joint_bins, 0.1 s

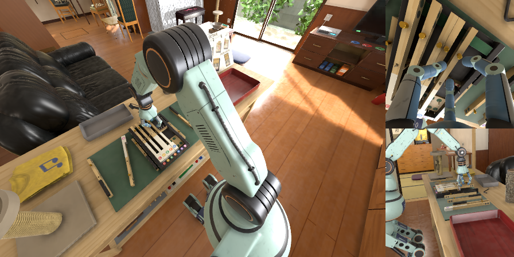R joints 0 29 96 3 40 88, 519 12 75, 8 3 -100, 0 -100 -3, 40, tips 0 -16 147, 30 17 147, -30 17 146. Torso joints 195. Base. Camera 28 159 673, 41 -40 -82, -70 -71 0

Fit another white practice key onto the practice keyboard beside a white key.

131 124 126 129 134 124 71 128 128 128 128 128 128 128 128 128 128 128 128 128
